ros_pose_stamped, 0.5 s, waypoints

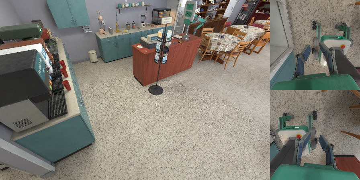R 221 -196 621, 0 0 -100, -26 -96 0, 28. L 221 186 621, 0 0 -100, 26 -97 0, 29. Base. Camera -3981 -2959 2044, 37 63 -68, 86 -51 -1
right_pose: {position: {x: 0.2215, y: -0.1962, z: 0.6209}, orientation: {x: 0.991, y: -0.133, z: 0.000, w: 0.002}}
right_gripper: {position: 0.0280}
left_pose: {position: {x: 0.2213, y: 0.1856, z: 0.6214}, orientation: {x: -0.992, y: -0.130, z: 0.001, w: 0.001}}
left_gripper: {position: 0.0286}
base: {forward: 0.0000, left: 0.0000, turn_left: 0.000}

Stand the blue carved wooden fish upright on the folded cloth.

right_pose: {position: {x: 0.2210, y: -0.1962, z: 0.6211}, orientation: {x: 0.991, y: -0.133, z: 0.000, w: 0.002}}
left_pose: {position: {x: 0.2208, y: 0.1856, z: 0.6216}, orientation: {x: -0.992, y: -0.130, z: 0.000, w: 0.001}}
base: {forward: 0.0204, left: 0.0000, turn_left: 0.000}
